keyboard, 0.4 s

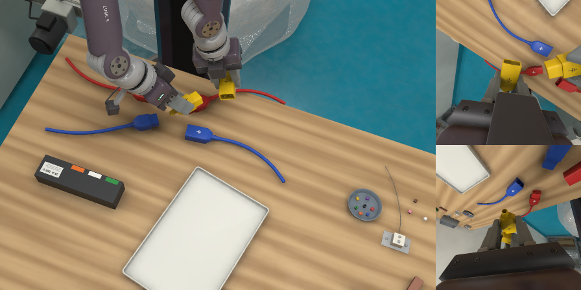R -24 994 592, 59 80 9, -53 31 79, 33. L 75 993 653, 28 96 1, -96 27 3, 33. Camera 1163, 5 90 44, 100 -5 0

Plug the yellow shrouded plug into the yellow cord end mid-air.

R> d24 r21 s41 k4 q15 l1 x10 L> d1 r8 s7 e16 l2 x10
